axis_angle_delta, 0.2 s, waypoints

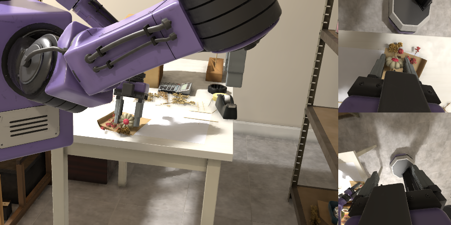R 410 -270 321, 0 0 -100, -68 -73 0, 94. L 482 208 30, -27 -21 -94, -61 79 0, 51. Camera -194 -836 544, 58 73 -36, 79 -60 7

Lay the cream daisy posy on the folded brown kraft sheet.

right position: 0.0 0.0 0.0
left position: 0.0 0.0 0.0; gripper: 6.4
